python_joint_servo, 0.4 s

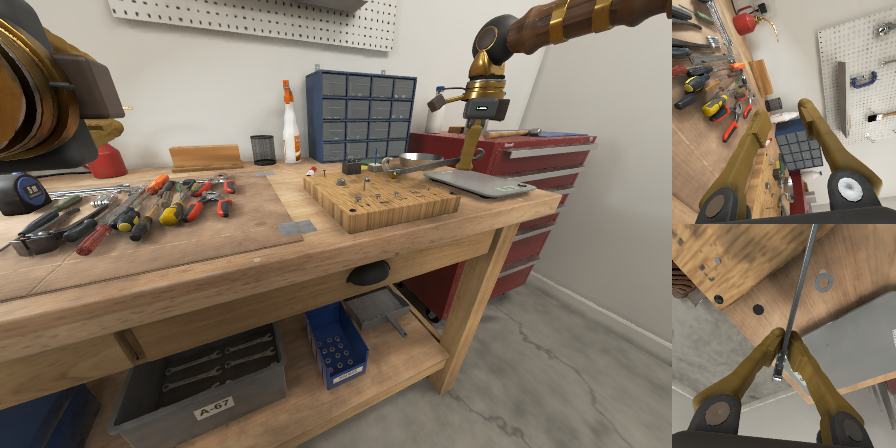R joints 110 60 64 72 103 84 -34, 512 -487 75, -1 2 -100, 68 -74 -2, 0. L joints 115 13 50 134 14 111 44, 481 80 183, 100 5 0, 0 0 100, 36. Torso joints 381. Camera 173 -37 172, 82 -36 -44, -40 -92 1
right.servo_j([1.913, 1.053, 1.114, 1.250, 1.798, 1.469, -0.595])
right.gripper.move(0.000)
left.servo_j([2.004, 0.219, 0.881, 2.331, 0.236, 1.934, 0.761])
left.gripper.move(0.036)
torso.move(0.381)

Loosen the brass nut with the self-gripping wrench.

right.servo_j([1.912, 1.073, 1.116, 1.295, 1.872, 1.498, -0.394])
